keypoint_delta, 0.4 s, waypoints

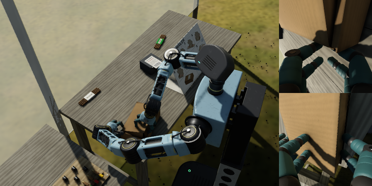R -52 1392 987, -26 96 11, 88 28 -38, 60, tips 19 -38 131, 19 38 131, -19 38 131, -19 -39 131. L -200 1446 1020, 38 70 60, -20 70 -68, 8, tips 18 12 131, 19 -13 131, -19 -12 131, -19 12 131. Base. Camera 1495, -4 75 67, 100 6 0

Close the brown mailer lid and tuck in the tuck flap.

R482505510552528477550491479t500502500i500500500m500499500r500503501 L500500499498503497500497503t500500500i500500499m500500500r500500500 B500500500
